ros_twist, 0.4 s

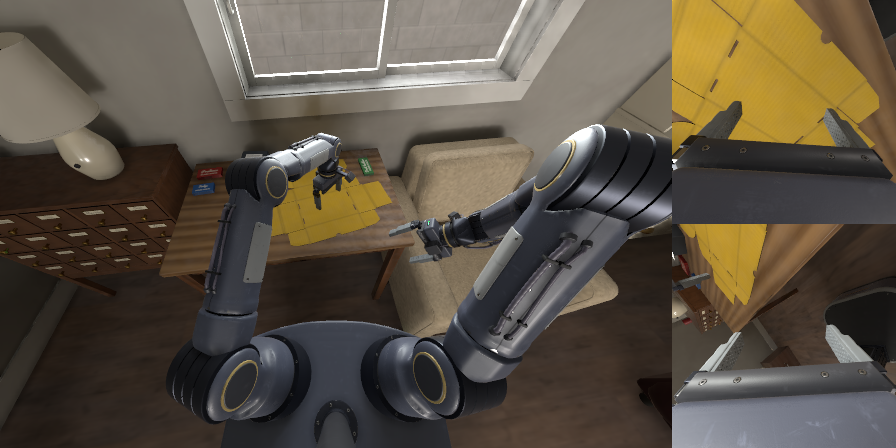R 385 -208 907, 15 69 -71, -40 -61 -68, 110. L 628 26 865, 0 0 -100, -79 61 0, 110. Base. Head 0 54. Camera 46 -1 1504, 58 0 -81, 0 -100 0

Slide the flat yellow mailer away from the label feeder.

right_twist: {linear: {x: -0.076, y: 0.051, z: -0.211}, angular: {x: 0.88, y: -0.61, z: -0.04}}
right_gripper: {position: 0.070}
left_twist: {linear: {x: -0.005, y: -0.002, z: -0.154}, angular: {x: -0.01, y: 0.00, z: 0.00}}
left_gripper: {position: 0.070}
cmd_vel: {linear: {x: 0.000, y: 0.000}, angular: {z: 0.000}}
head: {pan: 0.00, tilt: 0.00}
